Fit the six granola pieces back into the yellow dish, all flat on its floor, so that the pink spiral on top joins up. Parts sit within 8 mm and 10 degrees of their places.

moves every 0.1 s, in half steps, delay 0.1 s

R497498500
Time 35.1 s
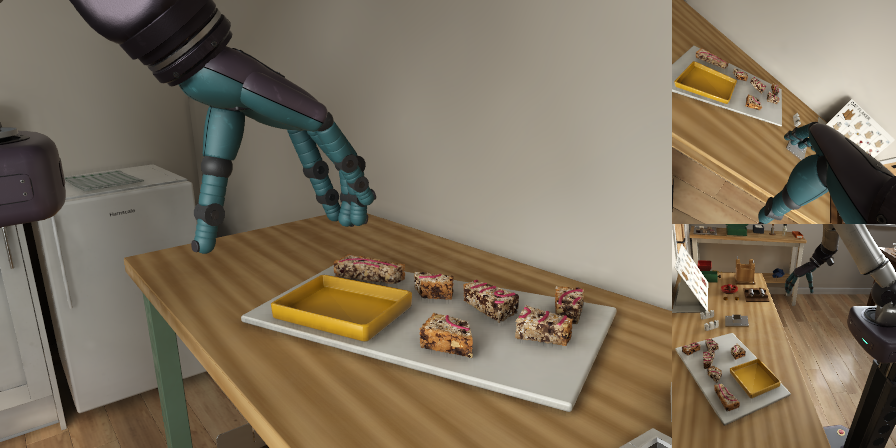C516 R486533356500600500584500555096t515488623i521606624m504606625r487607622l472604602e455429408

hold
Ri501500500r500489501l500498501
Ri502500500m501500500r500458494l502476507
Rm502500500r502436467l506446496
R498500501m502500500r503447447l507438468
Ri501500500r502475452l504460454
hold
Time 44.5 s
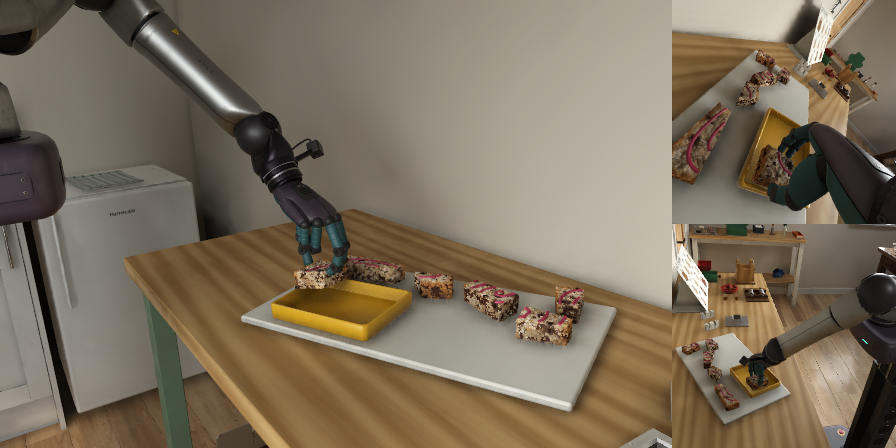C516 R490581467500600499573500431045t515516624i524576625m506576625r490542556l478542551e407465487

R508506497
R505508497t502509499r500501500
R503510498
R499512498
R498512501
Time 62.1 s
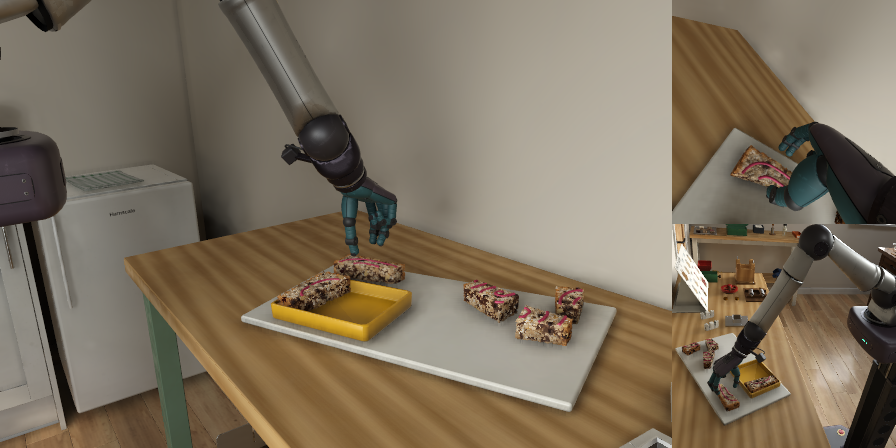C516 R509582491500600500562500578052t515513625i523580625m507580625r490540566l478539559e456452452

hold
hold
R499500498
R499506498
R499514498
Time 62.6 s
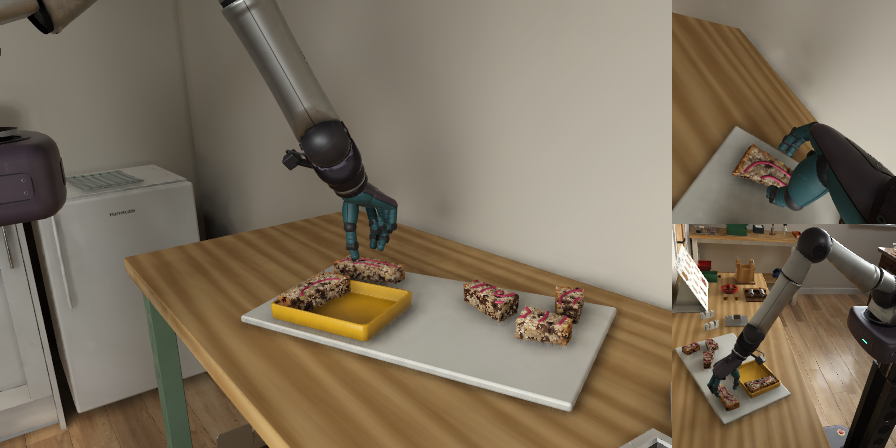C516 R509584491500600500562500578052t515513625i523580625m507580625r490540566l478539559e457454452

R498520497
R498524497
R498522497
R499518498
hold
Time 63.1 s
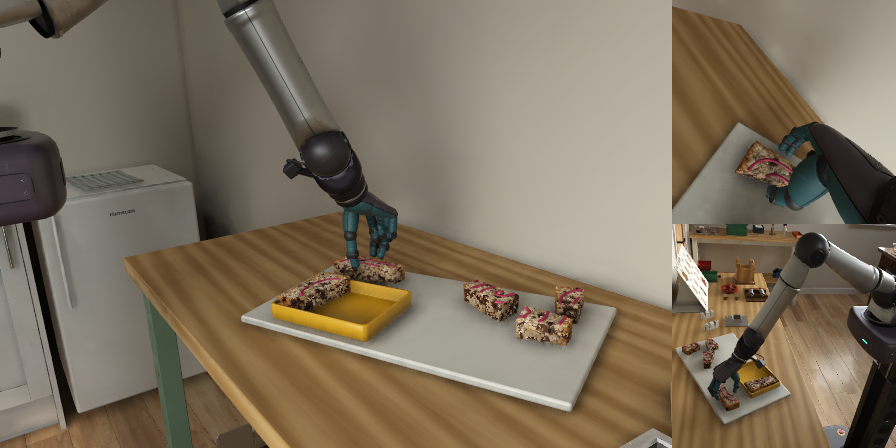C516 R509588491500600500562500578052t515513625i523580625m507580625r490540566l478539559e458457454

R499504498
hold
hold
Rt500505500i500495500m500495500
hold
Rt500505500i500495500m500495500
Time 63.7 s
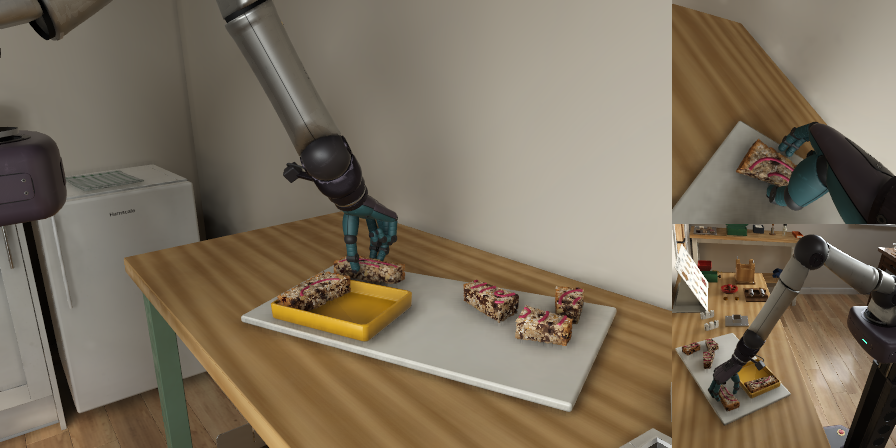C516 R509589491500600500562500578048t515515625i523578625m507578625r490540566l478539559e458458455

Rt500505500i500495500m500495500
Rt500505500i500495500m500495500
Rt500505500i500495500m500495500
Rt500501500i500499500m500499500
Rt500506498i500498499m500498499r500500499
Rt501510498i500497499m500496499r500500497l501500497
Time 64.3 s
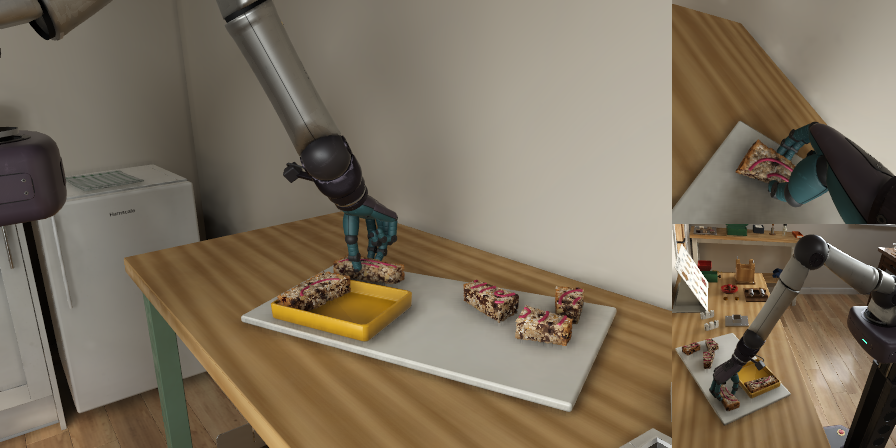C516 R509589491500600500562500578037t515519625i524572626m507572626r490540566l478539559e458458455

Ri500496499
Rr500500497
R499490498i499495499m499495498r500500497l501501498
R499478498l501501498
R499456498r500500497l500500498
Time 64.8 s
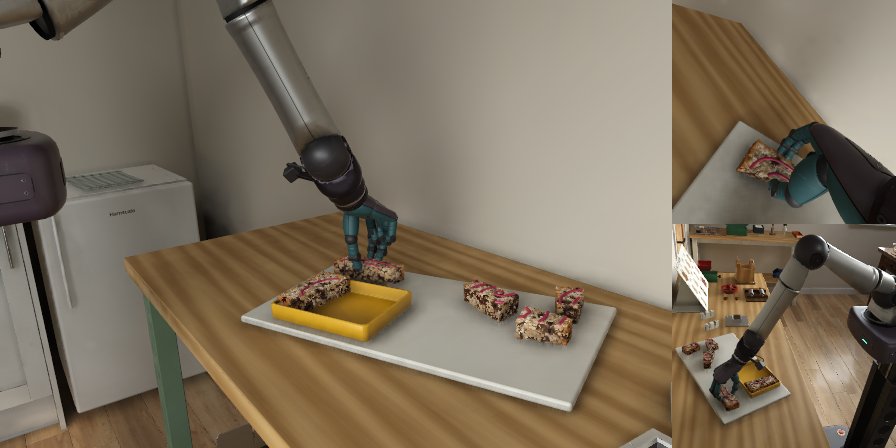C516 R509589491500600500562500578035t515521624i524572625m507572626r490540562l479540556e458458455

R498438497502502499500t500509498m500496499r500500497l500500498
R496440491500510500500
R496450483500522500500r500501497l500501498
R493472476500538500500
R491486470500552500500
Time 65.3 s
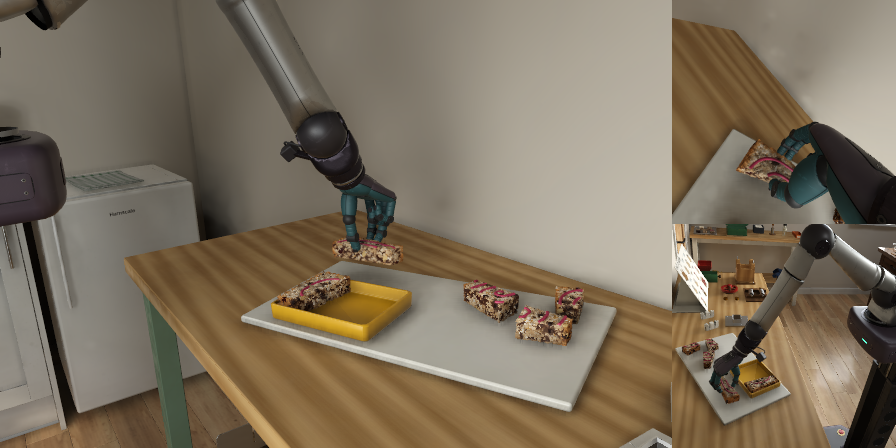C516 R508579490500600500566500575035t515521624i523571625m506571625r490540558l479540553e455450452

R489496464500564500500r499501499l500501499
R489496459500570500500
R489496456500572500500
R489496456500574500500t499508499r500502499l500500499
R489498456500574500500
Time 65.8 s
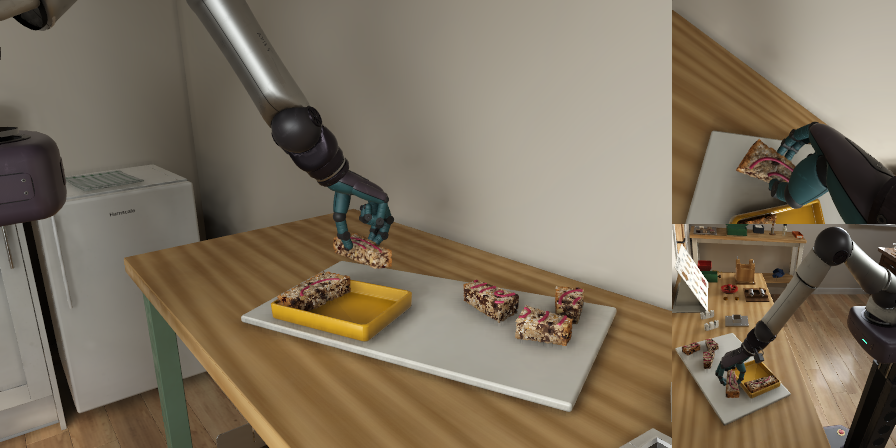C516 R506578484500600500591500542035t515521624i523571625m506571625r490542557l478542552e440449466

R489498456500574500500
R489498456499574498500
R489500456499574498500
R489498456499574498500
R489498456500574500500
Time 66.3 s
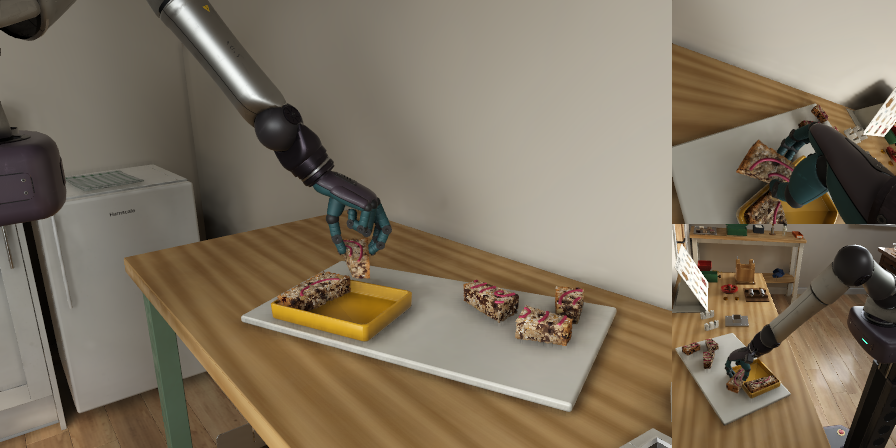C516 R504578475500600501600500490035t514521624i523571625m506571625r490543556l478542551e424455479

R489498456500574500500e457542530
R489500456500574500500
R489500456498574501500
R488500455498574501500
R489498456498574501500t501509499
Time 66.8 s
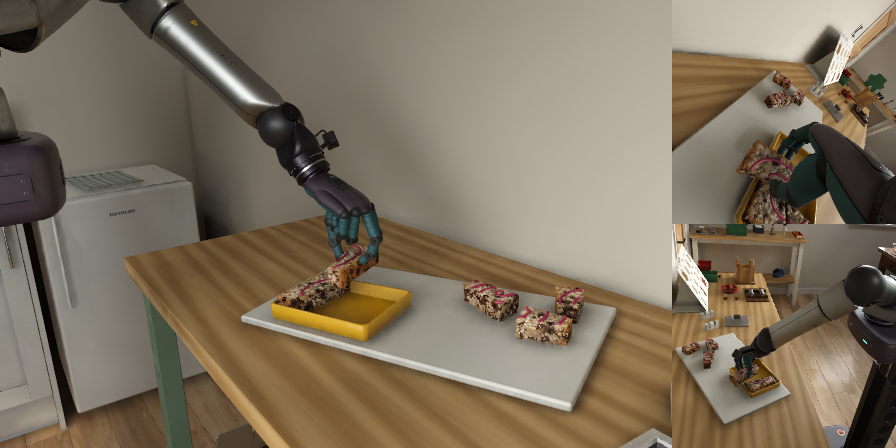C516 R502578466500600501578500438035t514521624i523571625m506571625r490543556l478542551e415465486

R489498456500574500500
R489498456500574500500
R489498456500574500500
R489498456501574502500
R489498456501574502500
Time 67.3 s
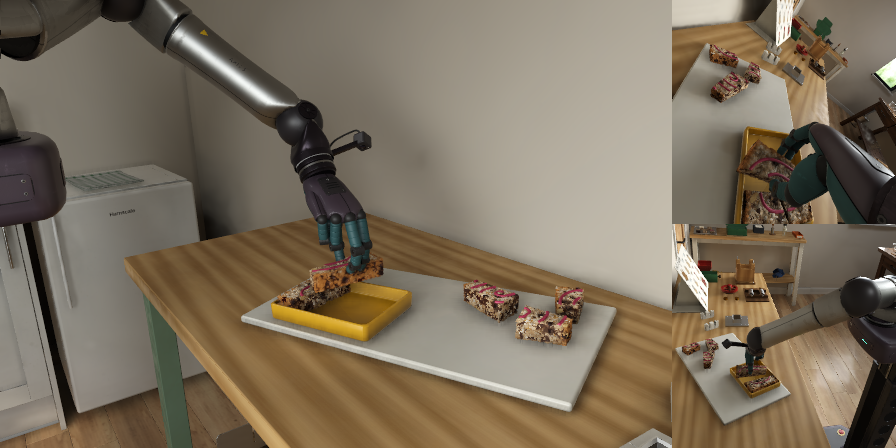C516 R500578458501600500541500409035t515521625i523571625m506571625r490543556l478542551e417470487

R489498456501574502500
R488500455498574501500
R490500454498574501500
R489498456500572500500
R490498458501570502500
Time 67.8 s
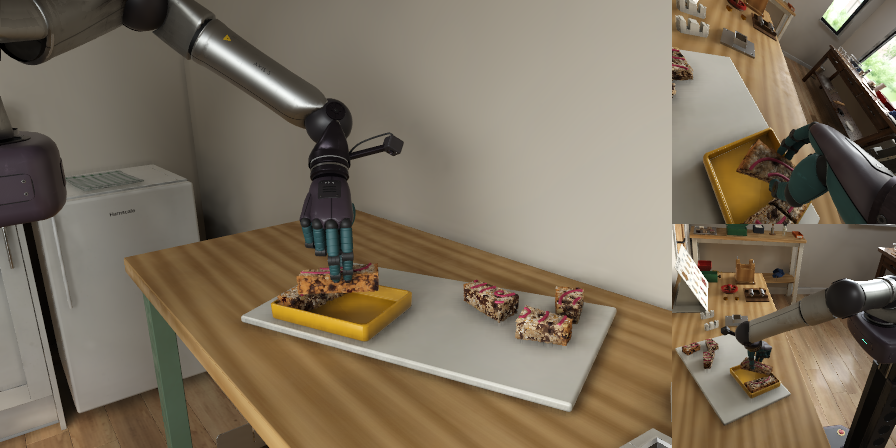C516 R498578450500600500489500401035t515521625i523571625m506571625r490543556l478542551e426474485

R490498461501566502500
R492500467501554502500
R494502475500540500500
R496508483500524500500
R498512490500514500500
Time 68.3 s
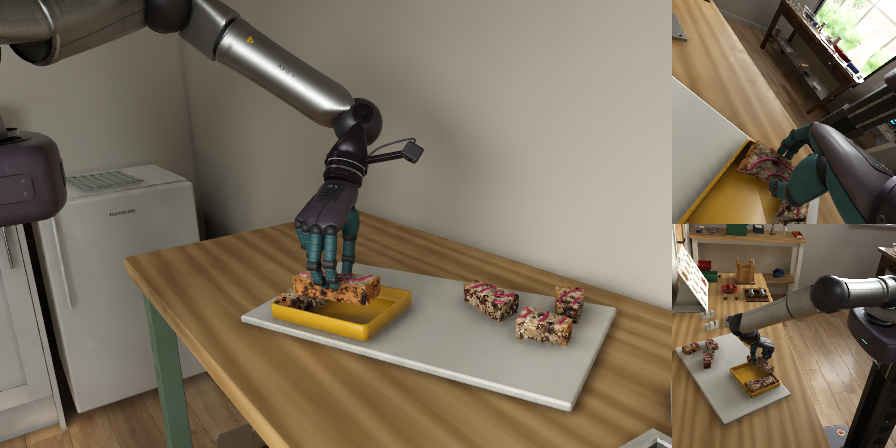C516 R496578443500600500449500414035t515521625i523571625m506571625r490543556l478542551e436476480

R498510494
hold
hold
R499500498
hold
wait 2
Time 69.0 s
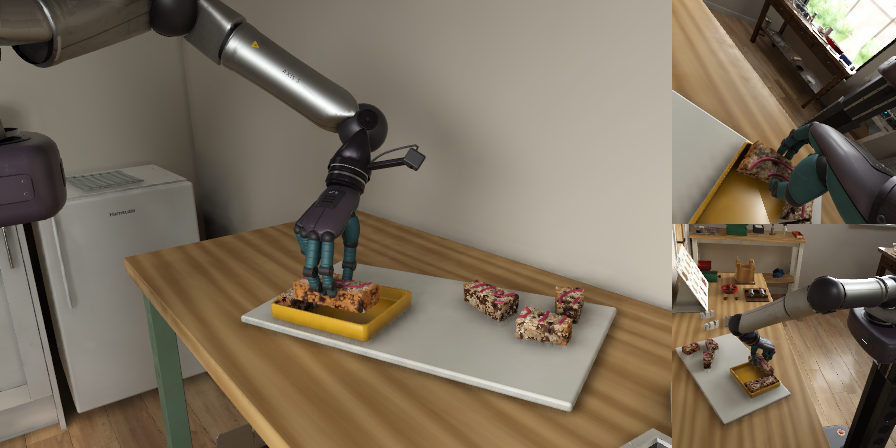C516 R496580442500600500443500418035t515521625i523571625m506571625r490543556l478542551e438477480

hold
R502500496500496500500
R504502495500492500500
R504506495
R502510496
R500512497
R500512497
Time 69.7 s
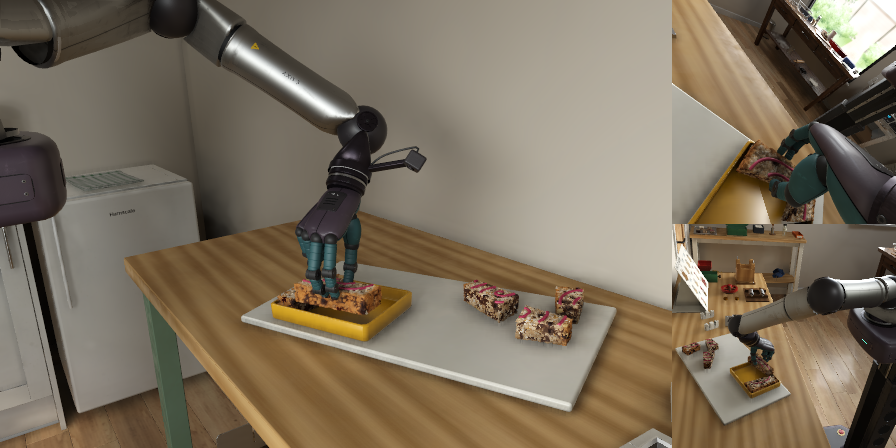C516 R496581442500600500446500416035t515521625i523571625m506571625r490543556l478542551e438478480

R500514497
R499514496
R498514494
R497512492
R497512492
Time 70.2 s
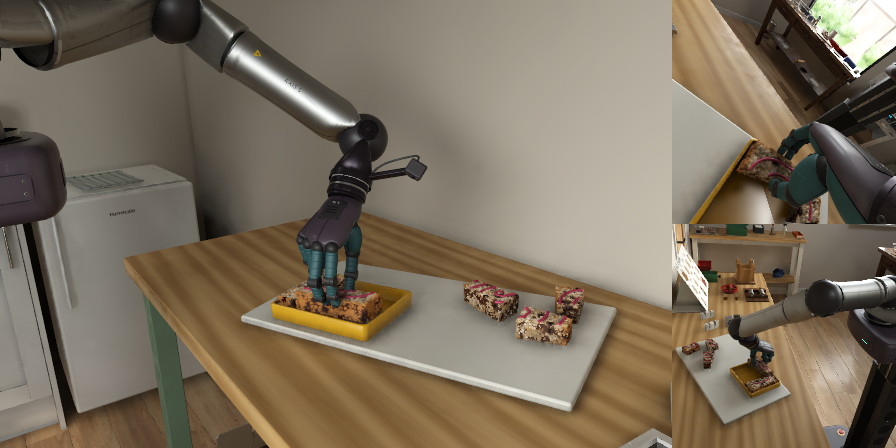C516 R497584442500600500446500416035t515521625i523571625m506571625r490543556l478542551e439480480

R498514494
R499514496
R498510497
hold
R499500498
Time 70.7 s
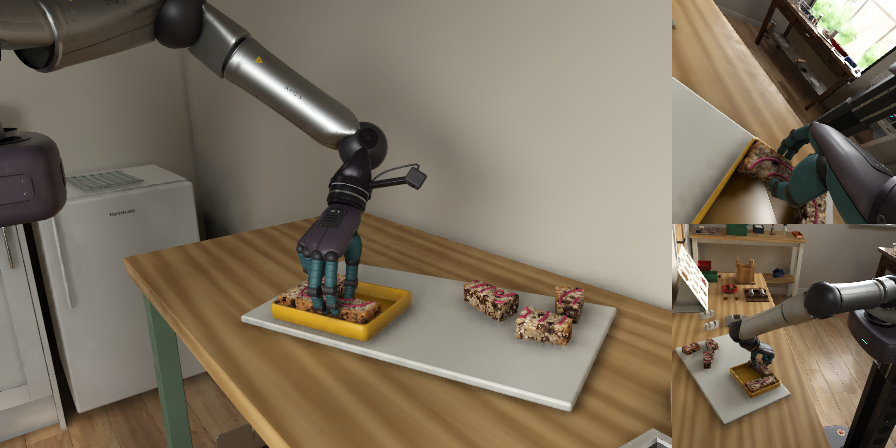C516 R496587441500600500446500416035t515521625i523571625m506571625r490543556l478542551e440482479

hold
hold
Rt501505499i500498500m500498499
Rt500501500i500499500m500499500
Rt500498500i500502500m500502500
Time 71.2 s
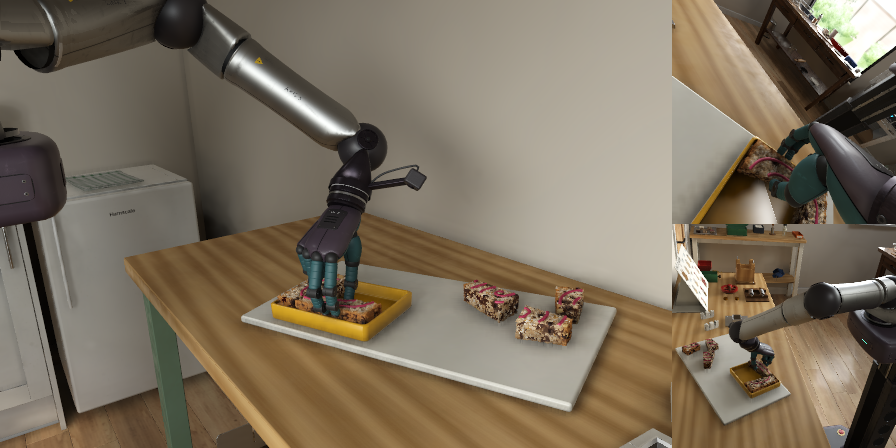C516 R496587441500600500446500416035t515521625i523571625m506571625r490543556l478542551e440482479

Rt500496500i500504500m500504500
Rt500496500i500505500m500505500
Rt500496500i500503500r500499501l500500501
Rt500498500r500498503l500499504
Rr500497505l500499503
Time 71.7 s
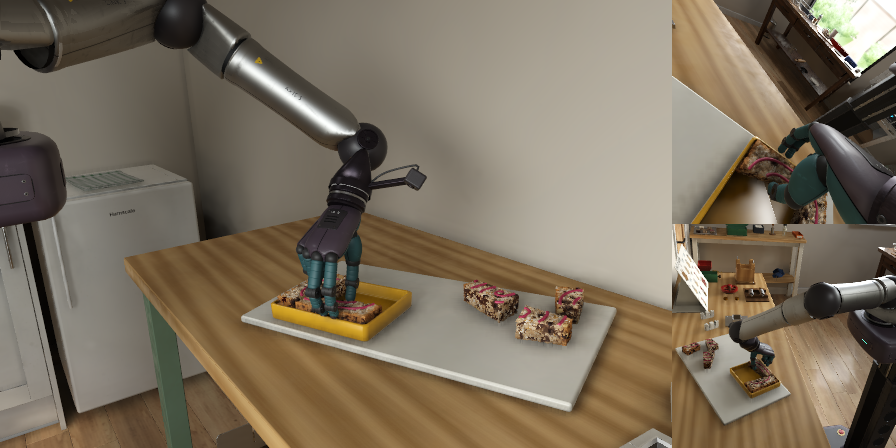C516 R496587441500600500446500416045t515516625i523576625m506576625r490543556l478542551e440482479

R500496497i500501500r500498506l501498505
R499488496t500501500l501500503
R499476496l500500503
R498460497r500500502l500500502
R503454498500496500500r500500502
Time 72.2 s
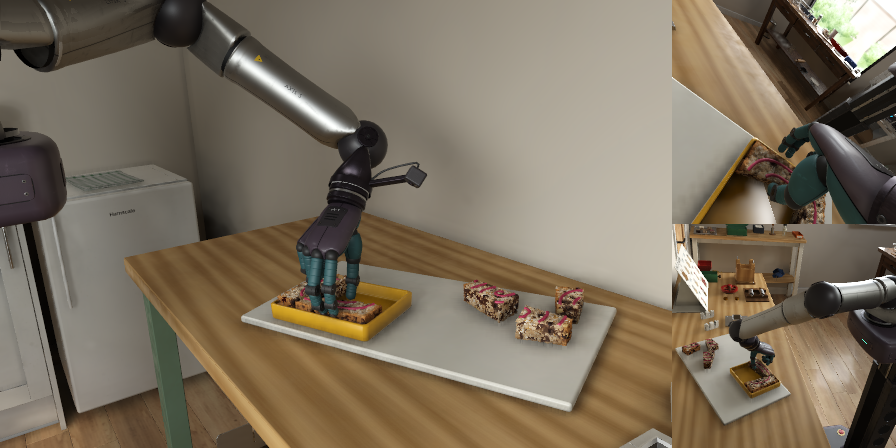C516 R496585441500600500446500416046t515516625i523577625m506577625r490540563l478540557e439480479

R516462499500490500500r500500502
R538478498500478500500r500500502l501500501
R565490499500462500500
R589496499500448500500
R608498501502436499500l500499501e525526490
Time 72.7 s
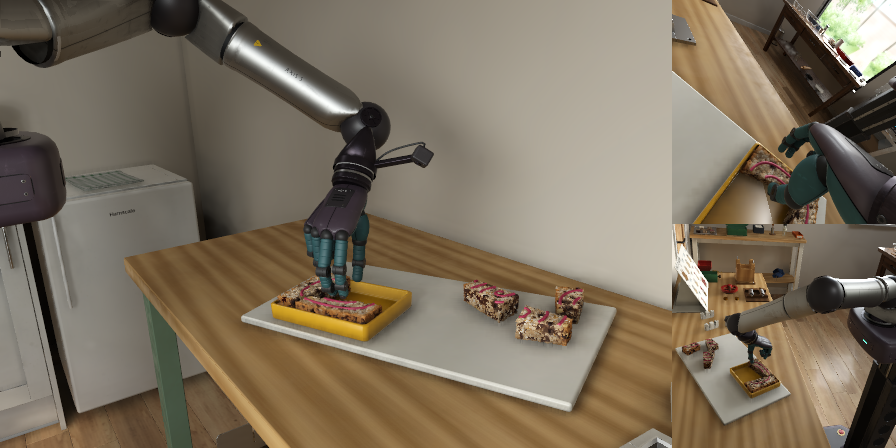C516 R501579441500600500455500411046t515517625i523577625m506577625r490540566l479540558e439477479

R618500501502430499500
R620500501502426499500
R623500502499426498500
R625498501499426498500
R625498501499426498500
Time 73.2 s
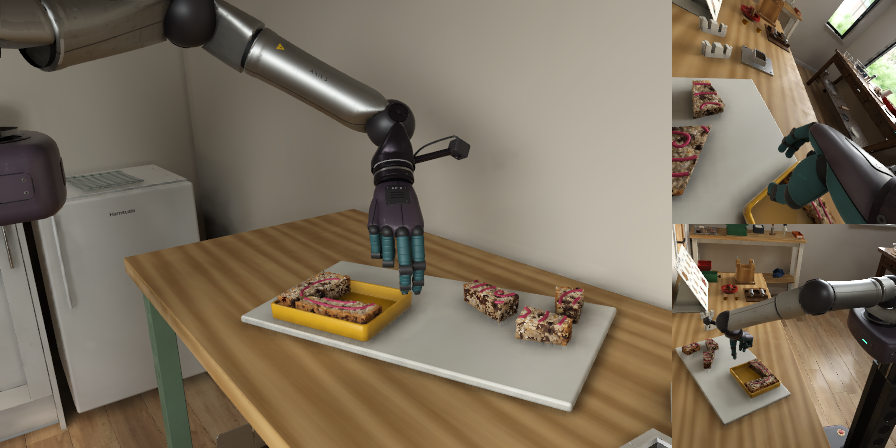C516 R524579441500600500501500400046t515517625i523577625m506577625r490540566l478539559e445482476

R625498501502426499500
R625498501502424499500
R625498501502424499500
R625498501500424497500
R625498501500426497500
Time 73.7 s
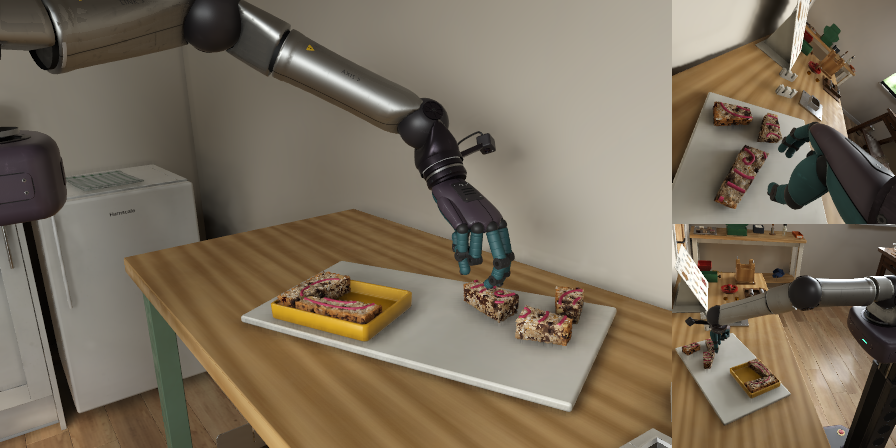C516 R550579442499600500551501414046t515517625i523577625m506577625r490540566l478539559e456484467

R622498503500428497500
R613498502502432499500
R598502500502440499500
R574508497502456496500
R548516498502470496500
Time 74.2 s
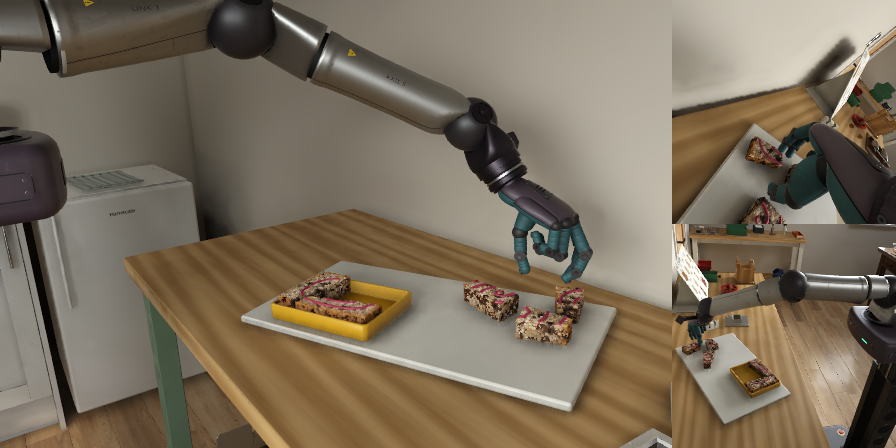C516 R574580443499600499586501449046t515517625i523577625m506577625r490540566l478539559e469488451

R524524500
R510524500
hold
hold
hold
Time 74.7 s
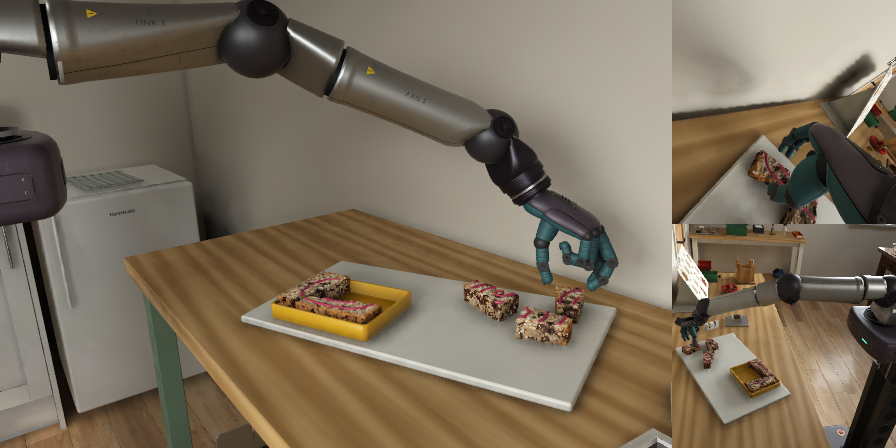C516 R581584443500600500592500461046t515517625i523577625m506577625r490540566l478539559e473494443

hold
hold
hold
R496498501
hold
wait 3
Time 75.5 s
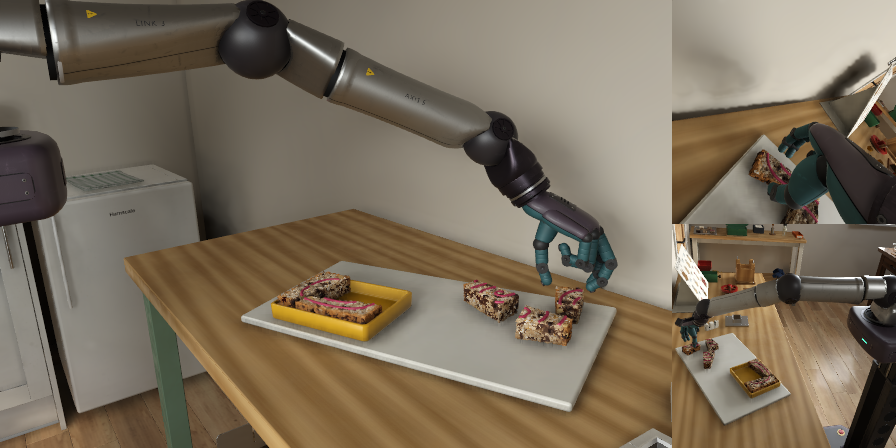C516 R580584443500600500592500460046t515517625i523577625m506577625r490540566l478539559e473494444

R497504500
R499512498
R499520498500502500500
R498524497
R497522500
R497518500
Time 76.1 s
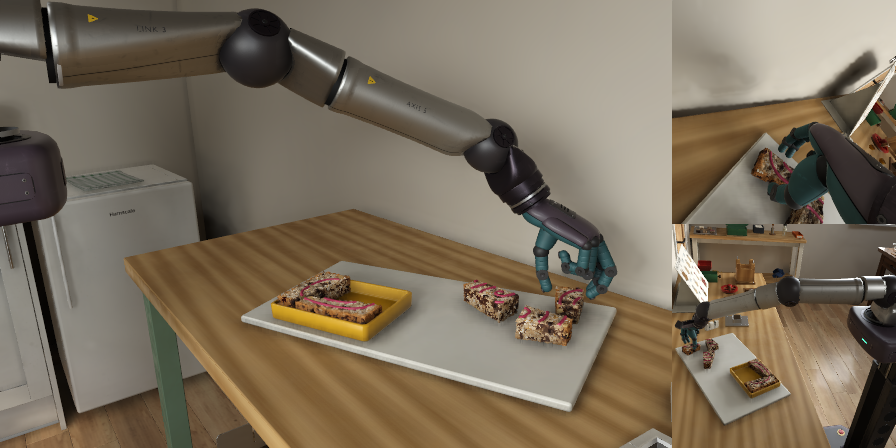C516 R580587443500600500592500460046t515517625i523577625m506577625r490540566l478539559e474497443

R499510498500500500500
hold
R498500497
hold
hold
hold
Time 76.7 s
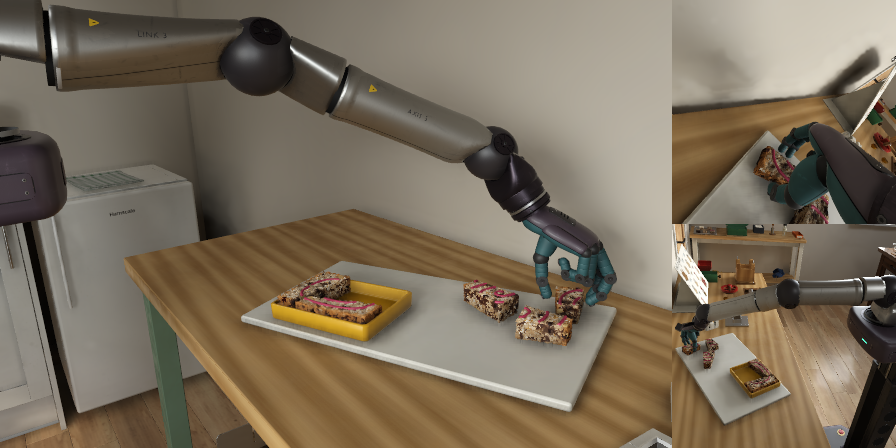C516 R581589443500600500592500460046t515517625i523577625m506577625r490540566l478539559e474500442

Rt500506500i500496500m500495500
hold
Rt500506500i500495500m500495500
Rt500505500i500496500m500495500
Rt500505500i500496500m500495500
Rt500500499i500499500m500495500
Rt500504499i500499500m500499499
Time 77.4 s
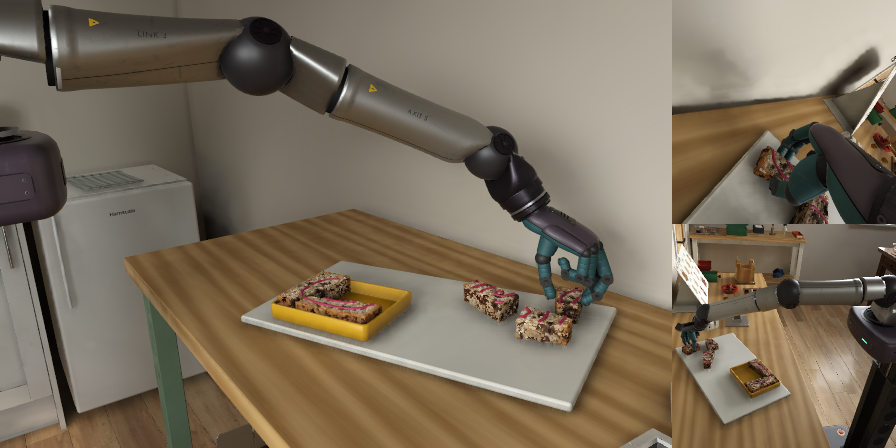C516 R581589443500600500592500460033t515523625i523572625m506570626r490540566l478539559e474500442

Rt501509498i500498500m500498499r500501498l501501498
R497496500t501512498i500497500r500500497
R497490500t500510498i500496499m500496499l501501497
R497478500i500495499r500500497
R497456500m500495498r500500497l500500498
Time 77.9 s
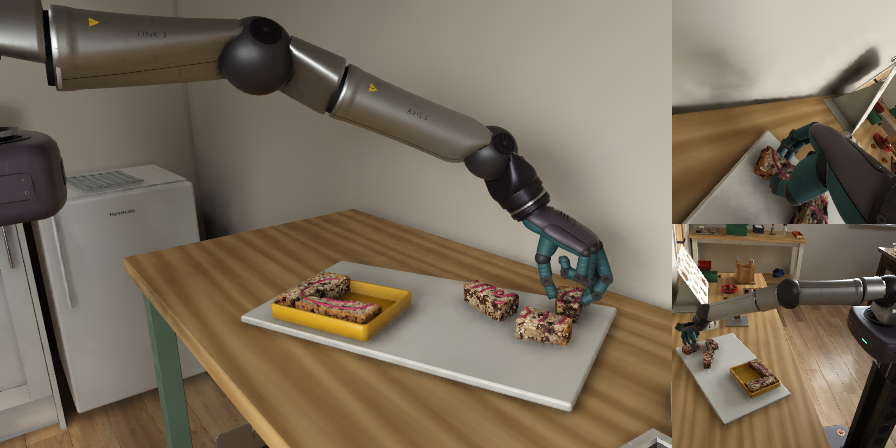C516 R580589443500600500592500460031t515525624i524572626m506570626r490540563l479540557e474499442

R493436500500502500500l500500498
R482436503500512500500r500500497l500500498
R467450506500522500500
R447472508500540500500t501508498i499496499r500501497l500501498
R428486511500554500500
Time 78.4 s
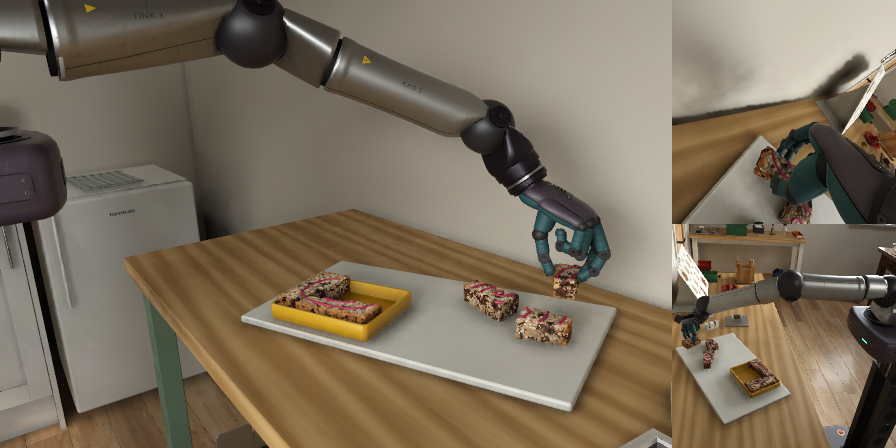C516 R578579443500600500588500453031t515525624i524571625m507570625r490540559l479540554e470489449

R413492515500564500500
R407496516498570501500r500501498l500501498
R402496517498574501500
R402498517498576501500
R399498517498576501500r499501499
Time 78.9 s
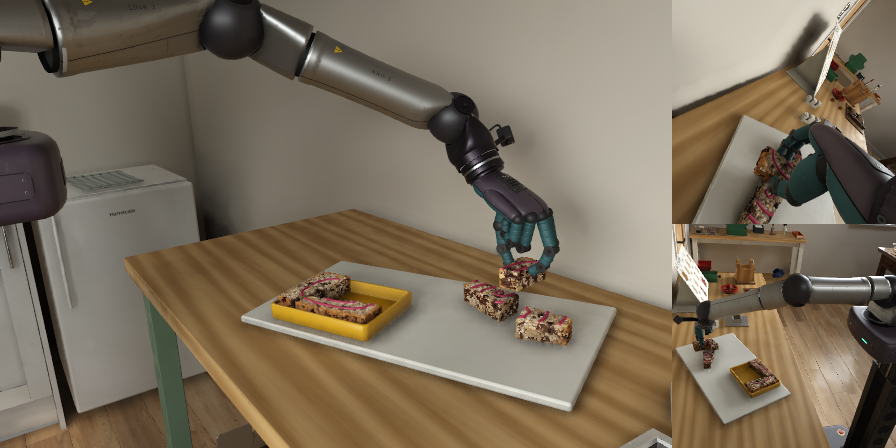C516 R562578446500600500563500422031t515525624i523571625m507570625r490542557l478542552e462488461

R401498515498576501500e466516536
R399500517501576502500e473510528
R399500517501576502500
R399500517500576503500
R399498517500576503500
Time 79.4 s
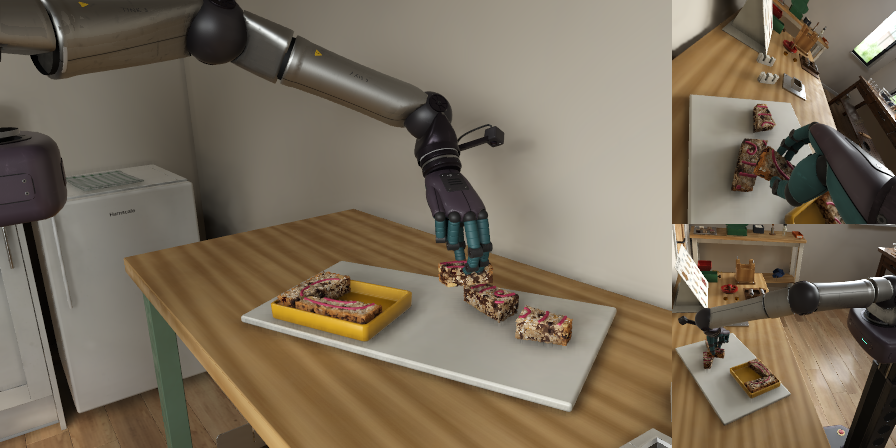C516 R543577450501600501514500401031t515525624i523571625m507570625r490542556l478542551e455488469

R401500515500576503500
R401500515500576503500
R404500516500574503500
R411498516501568502500
R426498513501556502500
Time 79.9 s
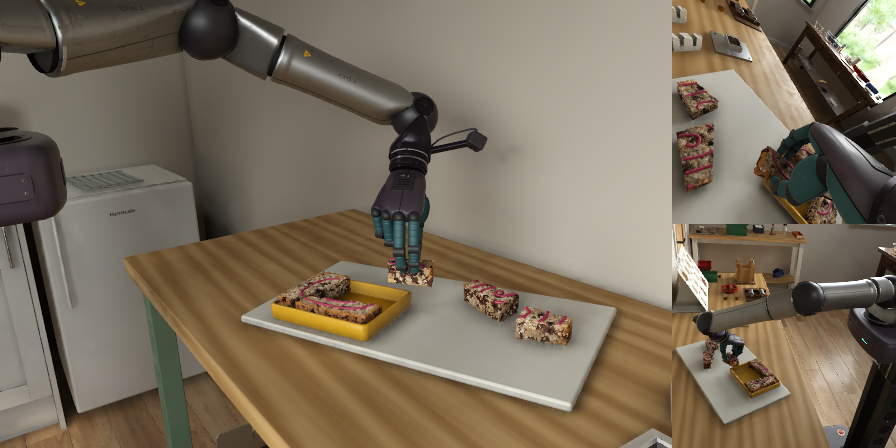C516 R523577454500600500462500407031t515525624i523571625m507570625r490542556l478542551e452486471

R442502508501542502500
R465508505501526502500
R481514501500514500500
R492512499500506500500
hold
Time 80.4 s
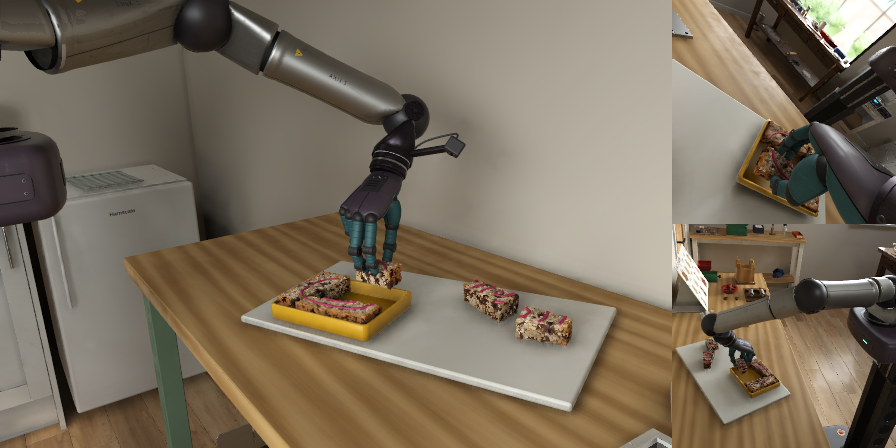C516 R512578456500600500438500422031t515525624i523571625m507570625r490542556l478542551e450484472

hold
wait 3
R500498497
R502498496
hold
hold
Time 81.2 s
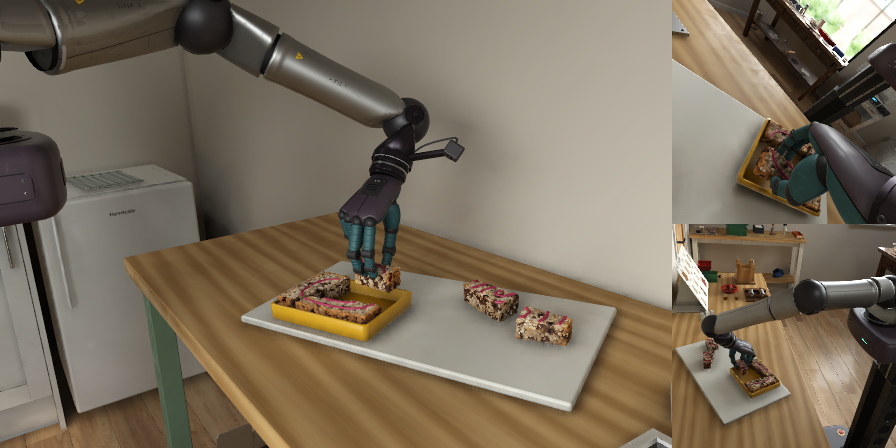C516 R512579456500600500437500422031t515525624i523571625m507570625r490542556l478542551e450485472

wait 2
R499500498
R500502500
R502506499
R502510499
R500512497
R499514498
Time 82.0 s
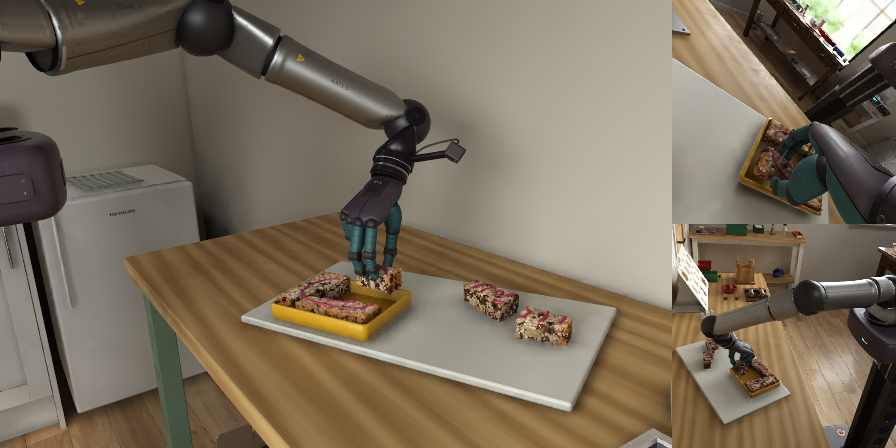C516 R512580456500600500437500422031t515525624i523571625m507570625r490542556l478542551e451486472

R499514498500498500500
R499514498
R502512499
R503512498
R506512498
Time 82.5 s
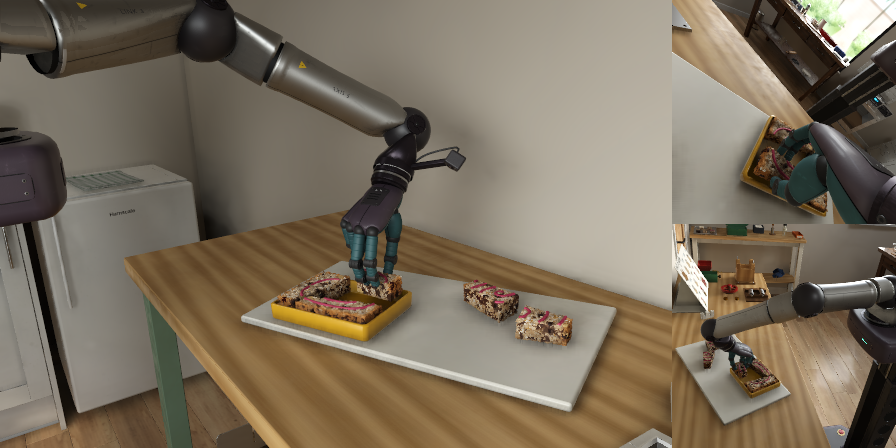C516 R512584456500600500438500422031t515525624i523571625m507570625r490542556l478542551e452488471

R506512498
R504512499
R502512499
R500510497
hold
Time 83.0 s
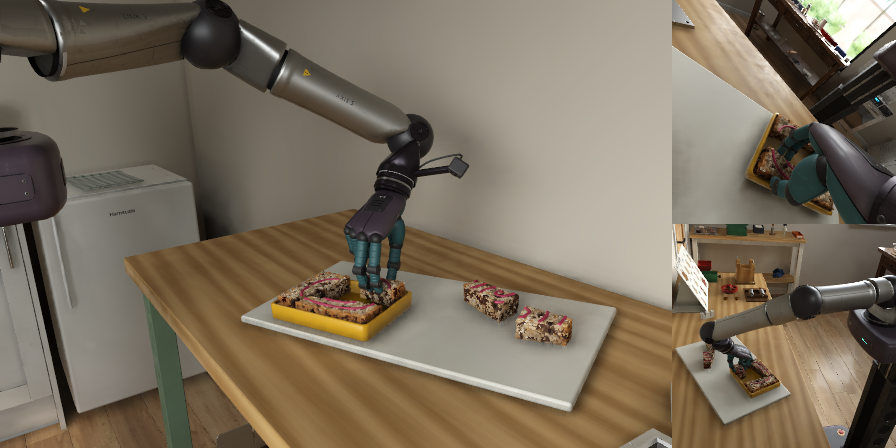C516 R513586456500600500438500422031t515525624i523571625m507570625r490542556l478542551e453490471

hold
hold
Rt501507499r500501500
Rt501503500i500498500m500498500
Rt500499500i500501500m500501500r500499500
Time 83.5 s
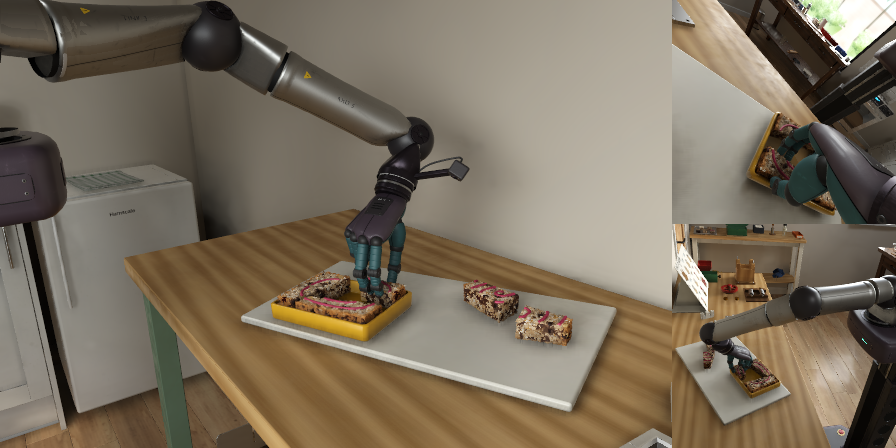C516 R514587456500600500438500422031t515524624i523571625m507569625r490543556l478542551e453491470

Rt500498500i500503500m500503500r500499500
Rt500496500i500505500m500505500
Rt500487500i500513500m500513500r500499502l500499501
Rt500479500i500519500m500520500r500499506l500500503
Rr500499506l500499504
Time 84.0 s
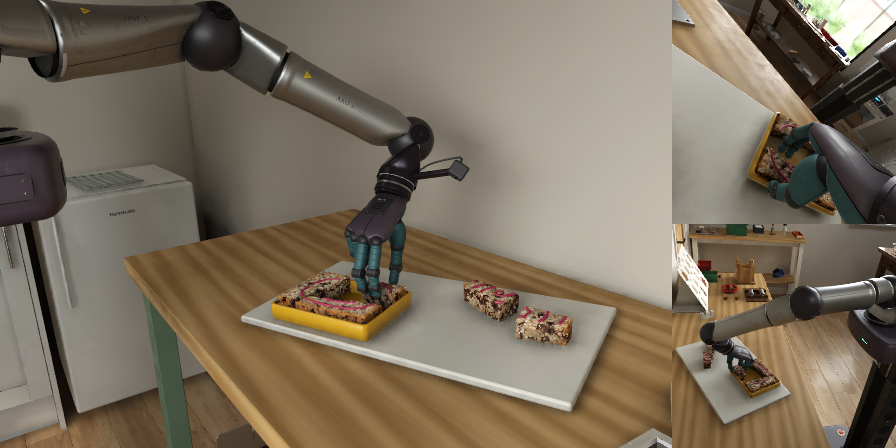C516 R514587456500600500438500422049t515516625i524580626m507579625r490541557l478541552e453491470

Rr500499504l501497504
Rr500500502l501498505
Rr500500502
R499492498r500500502
R499482498r500500502l500500502
